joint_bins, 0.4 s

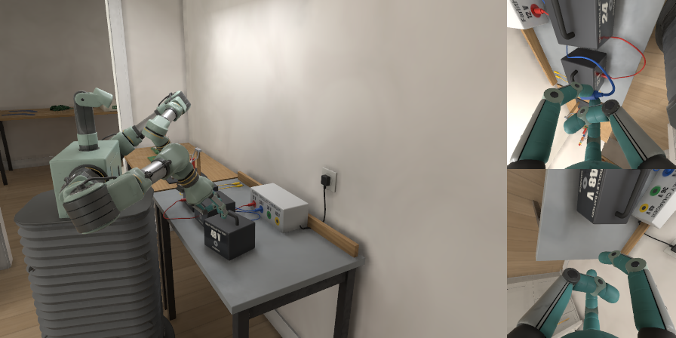R joints 133 71 -113 131 -117 84 -154, 453 -305 211, 53 14 -83, 82 14 55, 31, tips 0 28 102, 18 11 147, -18 11 147. L joints 124 13 -92 133 -119 133 -65, 341 111 222, 36 42 -83, -55 -63 -55, 18, tips 0 -28 102, 11 0 142, -11 0 142. Torso joints 260. Base. Camera 355 -1284 685, 20 93 -31, 98 -21 1

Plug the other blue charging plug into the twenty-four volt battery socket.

99 81 144 105 158 101 158 57 128 128 128 128 128 128 128 128 128 96 119 118 147 106 118 158 40 128 128 128 128 128 128 128 128 128 128 128 128 128
